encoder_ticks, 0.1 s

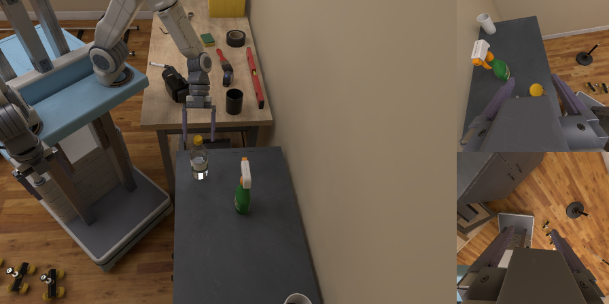R joints 9 1 129 0 50 -9, 564 -230 293, 0 0 -100, 0 -100 0, 80. L joints 23 25 127 78 44 -140, 704 188 236, 46 -54 -70, -76 -65 0, 80. Torso joints 867. Camera 1192 -285 1015, -38 49 -78, 77 64 4
2150,2059,3512,2048,2621,1944,80,2314,2337,3493,2939,2547,451,80,867

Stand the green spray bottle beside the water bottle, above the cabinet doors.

2150,2059,3512,2049,2621,1944,80,2302,2315,3432,2864,2563,570,80,867
